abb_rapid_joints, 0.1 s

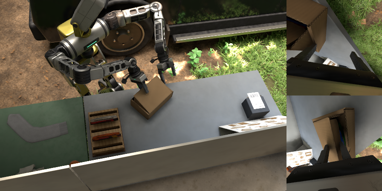R joints 113 3 -110 91 76 -68 1, 515 57 889, 59 2 -80, -80 -3 -59, 34. L joints 106 62 -113 109 67 -47 64, 548 260 854, 63 -16 -76, -4 97 -23, 110. Torso joints 271. Base. Camera 993 -538 2146, -32 39 -87, 72 70 5
T_ROB_R: MoveAbsJ [113.4,2.6,-110.3,90.7,75.7,-68.5,1.2], vmax, fine, tool0;
T_ROB_R: g_MoveTo 34.0;
T_ROB_L: MoveAbsJ [106.4,62.3,-112.9,108.7,67.4,-46.7,64.3], vmax, fine, tool0;
T_ROB_L: g_MoveTo 110.0;
Set_torso [271.4];
Set_base [0.0,0.0,0.0];

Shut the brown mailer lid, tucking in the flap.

T_ROB_R: MoveAbsJ [113.0,2.7,-110.5,92.4,75.2,-68.6,2.7], vmax, fine, tool0;
T_ROB_R: g_MoveTo 52.0;
T_ROB_L: MoveAbsJ [106.1,61.5,-113.4,108.4,66.9,-47.5,64.3], vmax, fine, tool0;
Set_base [-0.1,-0.1,0.0];
